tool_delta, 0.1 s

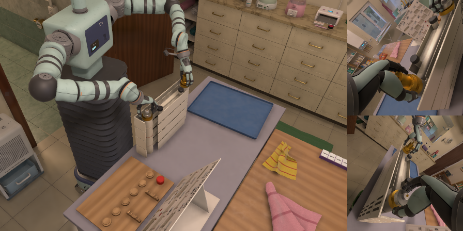R -85 867 915, -2 100 -1, 85 2 53, 47, tips 13 9 104, 20 69 106, 6 69 105. L 93 867 1160, 0 100 1, -49 -1 87, 48, tips 13 -9 105, 20 -70 106, 5 -70 106. Base. Camera 1968, 3 69 72, 100 -4 0

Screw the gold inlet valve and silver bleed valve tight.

R498502500499499451501t500499500i500500500m500500500 L500500500501501450499t500500500i500500500m500500500 B500500500
